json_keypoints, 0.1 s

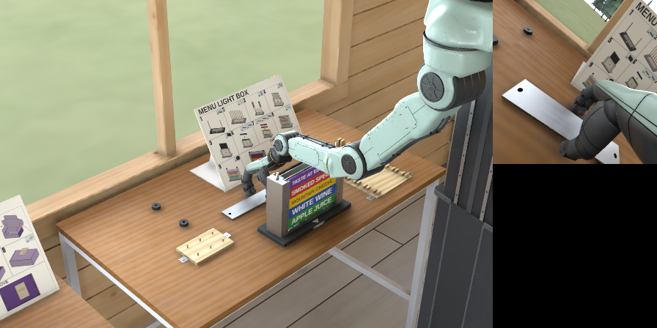R 152 -677 24, -1 6 -100, 20 -98 -6, 66, tips 19 13 149, 31 98 150, 8 99 150, -13 48 79. Base. Camera 1203 994 1344, -44 -73 -52, -86 52 -1
{"arm": {"points": [153.4, -684.0, 143.4, 143.3, -634.8, 26.2, 160.3, -718.9, 21.0], "thumb": [19.4, 13.4, 148.8], "index": [30.8, 98.2, 149.7], "middle": [8.2, 98.8, 149.6], "ring": [-13.4, 48.4, 79.3]}, "base": [0.0, 0.0, 0.000]}

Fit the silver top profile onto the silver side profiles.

{"arm": {"points": [153.4, -684.2, 138.2, 144.2, -639.3, 20.7, 159.4, -714.8, 16.0], "thumb": [19.4, 19.4, 148.8], "index": [30.8, 93.2, 149.7], "middle": [8.2, 93.8, 149.6], "ring": [-13.4, 48.3, 79.1]}}
